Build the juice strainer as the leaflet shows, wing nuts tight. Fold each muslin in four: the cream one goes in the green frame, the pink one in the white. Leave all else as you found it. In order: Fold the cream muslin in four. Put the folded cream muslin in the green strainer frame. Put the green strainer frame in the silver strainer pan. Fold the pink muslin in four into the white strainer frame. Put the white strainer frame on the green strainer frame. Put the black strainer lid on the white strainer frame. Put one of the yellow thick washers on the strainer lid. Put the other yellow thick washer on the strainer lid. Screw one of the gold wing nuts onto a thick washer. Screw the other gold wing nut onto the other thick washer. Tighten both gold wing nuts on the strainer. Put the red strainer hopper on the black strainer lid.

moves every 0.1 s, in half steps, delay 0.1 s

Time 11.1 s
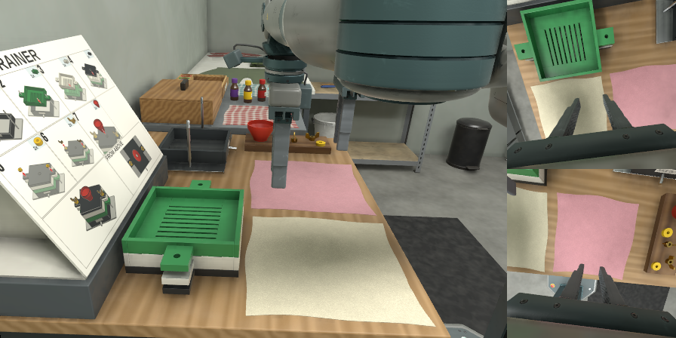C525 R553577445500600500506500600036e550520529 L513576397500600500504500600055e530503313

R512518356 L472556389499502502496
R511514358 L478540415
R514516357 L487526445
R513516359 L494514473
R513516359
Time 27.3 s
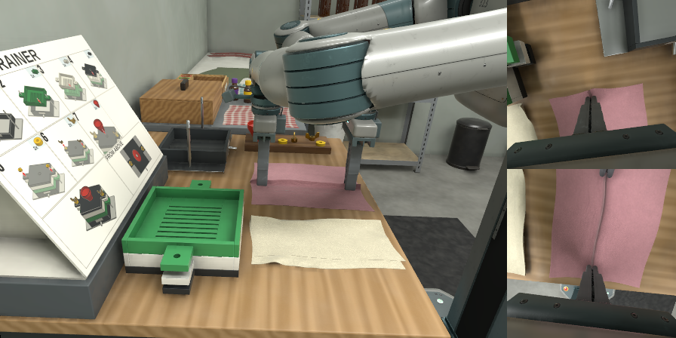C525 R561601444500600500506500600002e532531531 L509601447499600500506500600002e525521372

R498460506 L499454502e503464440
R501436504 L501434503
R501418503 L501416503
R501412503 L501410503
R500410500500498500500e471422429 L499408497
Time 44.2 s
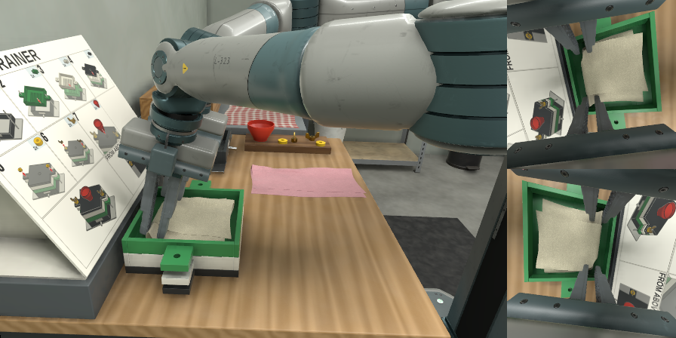C525 R464587404476597498403476506016e526509485 L462587373475597505597525494016e543507322

R494488504 L492486504
R500480506500500500506 L501478503500500500506
R509466509501498498500 L511466497501500498500
R521458518500498494525 L522458491498498493519
R536462531501496484500 L536460474497498484500
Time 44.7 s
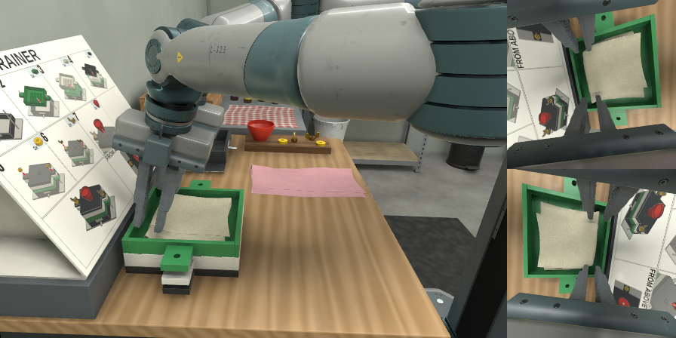C525 R464582405477597498403477506016e526507486 L462582373476597505597524495041e543505322

R550474546502496475540 L549470460496496475520
R557488557504496470540 L559486448496494469500
R560498560504496468522 L561496444494494466507
R551502551503496473500e506502451 L551502454494496473500
R537504540503496480500 L539502466496496480500
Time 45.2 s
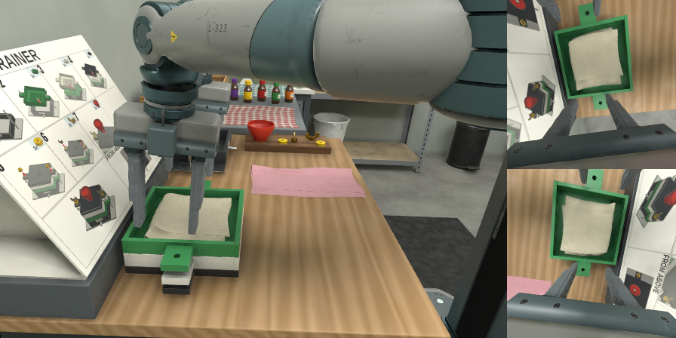C525 R473578413493600499400493503068e525506493 L472578363493600502600507497068e545502320

R521502524 L525502483497498489500
hold
hold
hold
hold
hold
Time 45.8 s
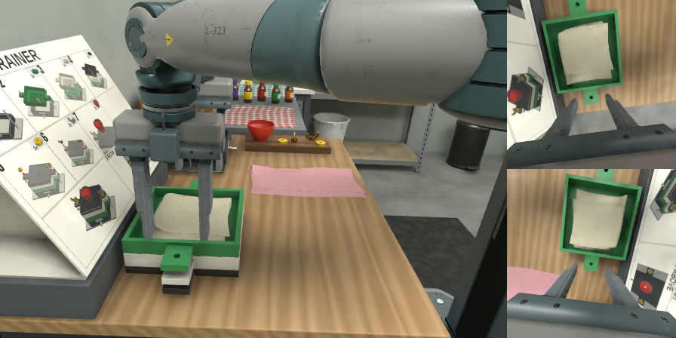C525 R476579417500600500400500501068e525505496 L476579360500600501600500498068e545502318

hold
R503502503
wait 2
R506510502 L501508503
R506520502500502500494 L501518503500500500494e515512480
R506536502e512516420 L502534501e515522482
R504548501500502500496e513530416 L500546500500500500496
R503552503500500500500e513530416 L499552502
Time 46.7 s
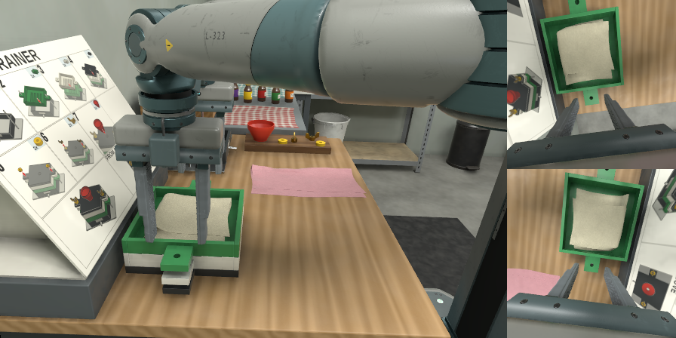C525 R477582416500600500400500502058e525507495 L475582359499600500600501498058e545503319

R503552503 L501552503
R503544505 L503542503
R503530505 L503530503
R503518505 L503516503
R503510503500500500470 L503506505500500500470
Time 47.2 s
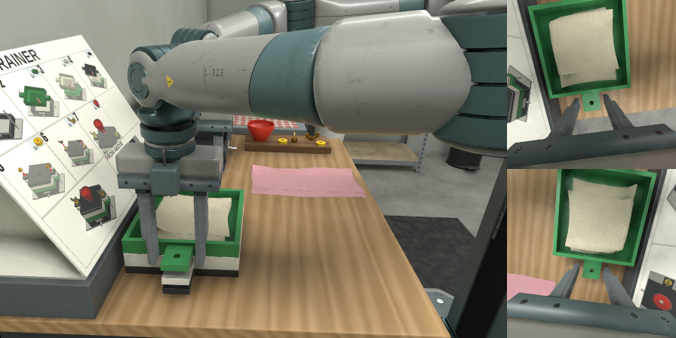C525 R477590416500600500400500502058e525512494 L475590359500600500600500498058e545507319

L503504505
R503504503
hold
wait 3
R503494503 L503494505
R503482505 L503482505
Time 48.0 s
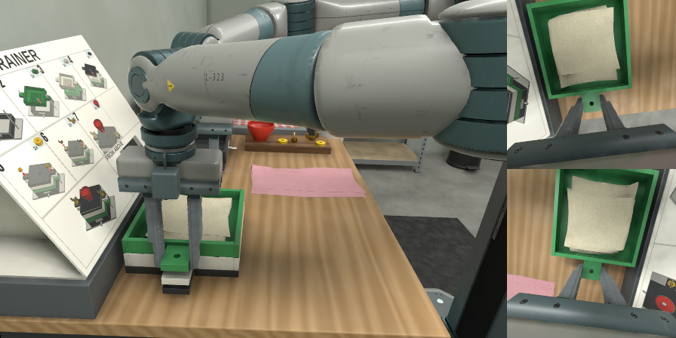C525 R477591417500600500400500502040e525513494 L475591359499600500600501498040e545507319

R502458513 L500458513
R500436525 L499434527
R499418548 L498416550
R495408572e499444497 L494408574498500499500e489464513
R493406590e498442512 L492406592
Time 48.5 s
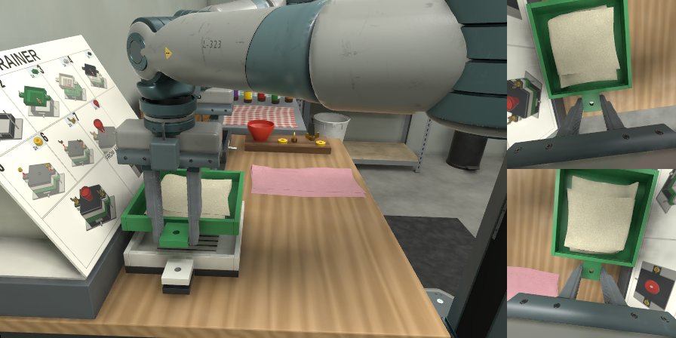C525 R476578422500600500400500502040e524506502 L475579365499600500600501498040e543501322

R489408602 L490408604
R490424611 L489424614
R488442618 L489444623
R489468629e507474536 L487468633
R486484637 L485486639e472506560
